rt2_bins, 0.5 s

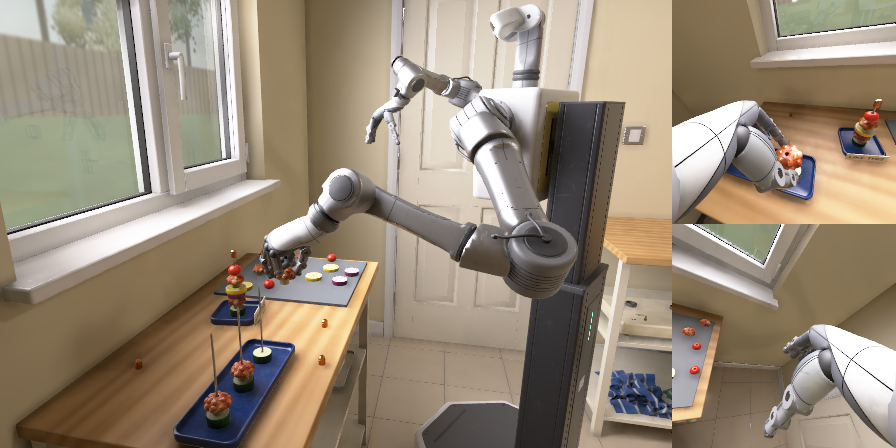R 559 -58 430, 0 0 -100, 100 0 0, 104, tips 9 -10 133, 25 112 135, 7 113 135, -11 113 131. L 264 658 213, 38 -19 -90, -43 -90 0, 26, tips 13 -19 134, 16 -74 136, 7 -48 68, -11 -46 60. Base. Camera -397 1192 536, 67 -70 -26, -73 -69 -1

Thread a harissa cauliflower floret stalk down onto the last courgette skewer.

0 128 128 128 128 128 128 0 128 128 128 128 128 128 128 128 128 128 128 128 122 139 132 128 128 136 229 128 128 128 128 128 128 128 128 128 128 128 128 128 128 128
